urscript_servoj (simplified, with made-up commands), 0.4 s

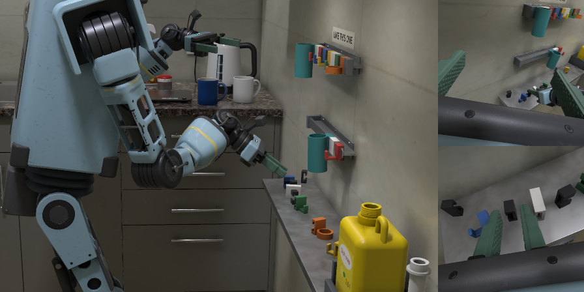R joints 28 -3 -42 89 -42 -82 -114, 514 -81 63, 73 -36 -57, -44 -90 1, 24. L joints 21 39 13 121 -82 58 -40, 457 264 370, 59 -80 -7, -80 -59 -9, 110. Torso joints 503. Base. Camera -166 -1626 572, 30 92 -25, 95 -30 2
right: servoj([0.4958, -0.0583, -0.7317, 1.5572, -0.7252, -1.4364, -1.9918])
right: rq_move(199)
left: servoj([0.3624, 0.6753, 0.2247, 2.1133, -1.4367, 1.0104, -0.7028])
left: rq_move(0)
set_torso([0.503])
set_base([0.000, 0.000, 0.0000])

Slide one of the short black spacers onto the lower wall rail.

right: servoj([0.5069, -0.0664, -0.7271, 1.5280, -0.7222, -1.4221, -1.9755])
left: servoj([0.3620, 0.6750, 0.2251, 2.1129, -1.4355, 1.0108, -0.7039])
set_base([0.000, 0.000, 0.0003])
